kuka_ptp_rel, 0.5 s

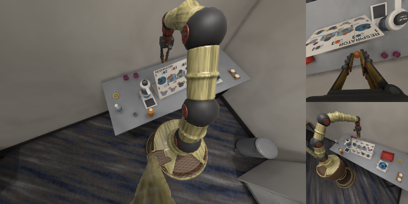R joints 8 21 18 80 0 61 -7, 665 -81 314, 0 1 -100, 2 100 1, 22. Torso joints 266. Base. Camera 37 176 935, 40 -10 -91, -25 -97 0

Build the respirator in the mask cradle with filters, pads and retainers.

PTP_REL {A1 14.21, A2 1.53, A3 -0.90, A4 -2.65, A5 0.04, A6 2.01, A7 -14.24}
GRIP(17.2)
